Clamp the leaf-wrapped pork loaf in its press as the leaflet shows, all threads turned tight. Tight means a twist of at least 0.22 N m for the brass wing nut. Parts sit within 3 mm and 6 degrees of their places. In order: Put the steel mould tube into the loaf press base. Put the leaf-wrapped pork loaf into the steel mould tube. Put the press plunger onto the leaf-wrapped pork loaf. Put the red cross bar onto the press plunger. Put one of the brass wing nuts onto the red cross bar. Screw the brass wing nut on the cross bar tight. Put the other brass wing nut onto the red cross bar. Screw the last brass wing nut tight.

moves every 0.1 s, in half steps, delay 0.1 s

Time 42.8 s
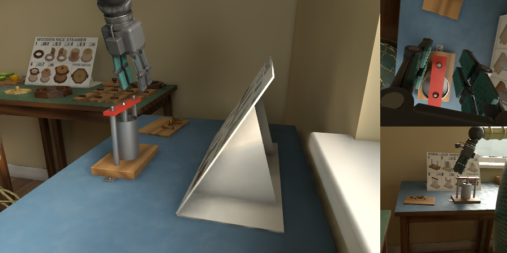C519 R467532439512593534590504457047e442472301

R535536597490562515500e546466635
R534546591490562515504e540478633
R535550589490562515500e536490633
R537548590490562512500e530498634
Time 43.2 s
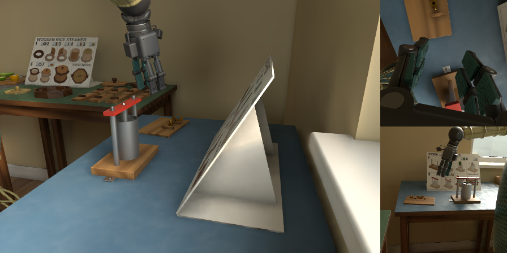C519 R474540461512597521562509422054e453464331

R537548590490562512500e525506635
R536548592490562515500e519516632
R537548590490560515500e516524630
R535548589491556513500e511530624
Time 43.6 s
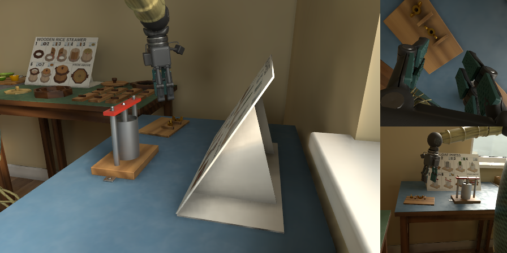C519 R481550480507599508519506402054e458466360

R534550584493546510500e506538611
R530548574496534507500e504544593
R523540553498520503500
R513530532500508500500
